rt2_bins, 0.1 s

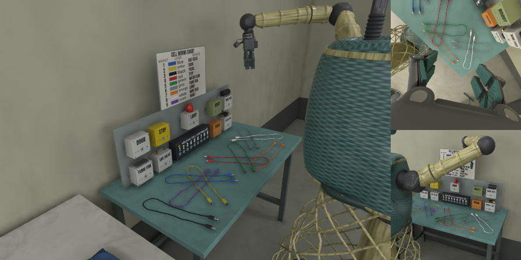R 637 -368 534, -7 -4 -100, 54 -84 0, 83. Base. Camera -26 971 775, 58 -71 -40, -79 -61 -3

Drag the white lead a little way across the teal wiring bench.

0 123 116 109 125 131 142 80 128 128 128
